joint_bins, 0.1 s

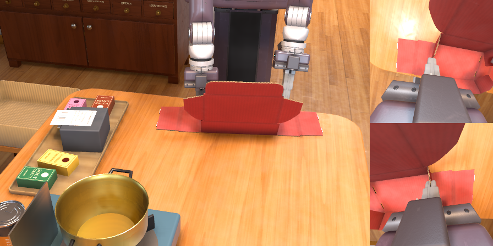R joints -10 48 32 82 -2 6 6, 502 -114 65, 22 4 -97, 8 -100 -2, 2. L joints -9 37 32 105 -2 -15 13, 454 127 105, 36 -6 -93, 4 -100 8, 0. Torso joints 755. Base. Camera 1646 -14 789, -82 -11 -56, -13 99 -1

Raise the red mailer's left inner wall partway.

129 122 139 134 111 102 141 1 138 141 116 119 132 157 113 0 128 128 128 128
